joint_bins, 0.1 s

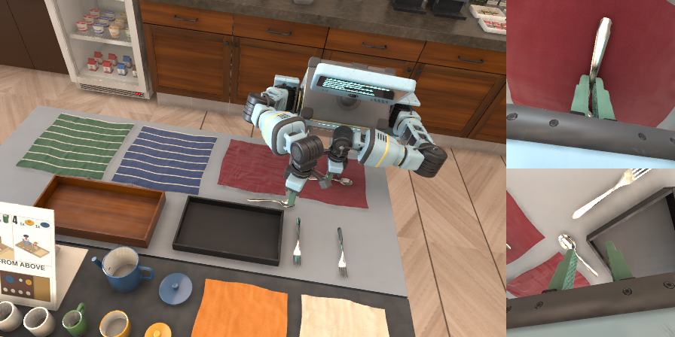R joints 159 19 -101 57 -68 103 -33, 658 -175 145, 0 0 -100, 94 -34 0, 41. L joints 142 9 -84 105 102 -95 7, 435 -30 18, -1 1 -100, -100 -1 1, 7. Torso joints 160. Base. Camera 1378 -289 1010, -69 -3 -73, -13 99 9

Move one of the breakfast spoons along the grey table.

128 128 128 128 128 128 128 96 128 128 128 129 127 128 128 81 128 128 128 128
